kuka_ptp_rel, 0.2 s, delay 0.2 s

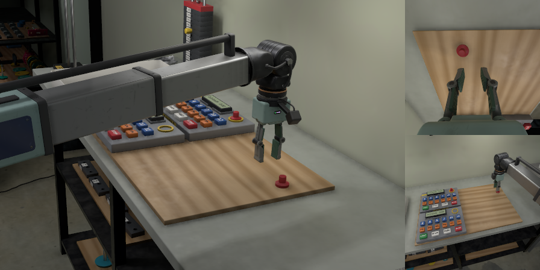R joints -10 94 204 204 0 -94 101, 901 154 85, 0 0 -100, -100 1 0, 35. Torso joints 617. Base. Camera 169 -889 618, 44 82 -36, 89 -46 3

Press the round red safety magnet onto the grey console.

PTP_REL {A1 0.19, A2 -0.19, A3 0.6, A4 0.6, A5 0.00, A6 0.19, A7 -0.19}
